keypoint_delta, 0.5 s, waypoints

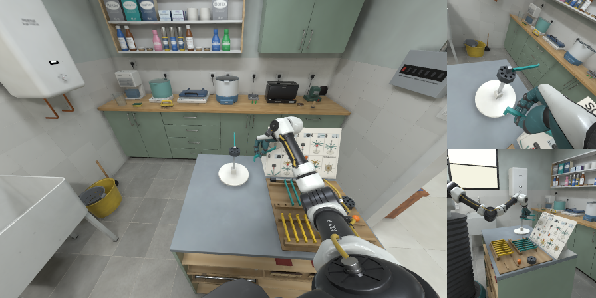R 186 490 605, -13 98 -13, -51 5 86, 4, tips 15 37 125, 23 56 125, 6 56 126, -10 42 57, -22 42 52. Base. Camera 692, 0 60 80, 100 0 0

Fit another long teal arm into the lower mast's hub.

R441456524477500529501498527t501509497i499495498m500496498r500499500l500500500 B500501500
